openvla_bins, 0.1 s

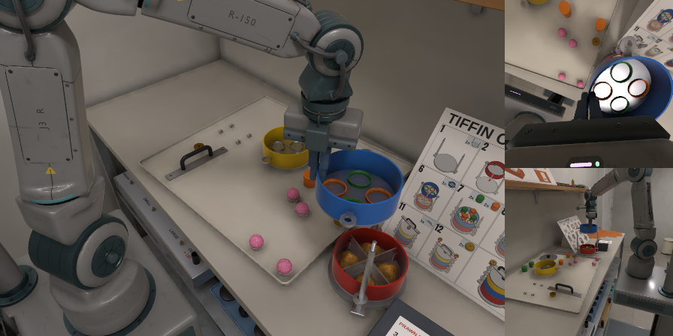R 111 7 643, 4 76 64, 93 20 -30, 3. Base. Camera 668, -5 -76 -64

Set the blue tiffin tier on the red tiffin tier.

136 134 129 128 128 128 0 128 128 128
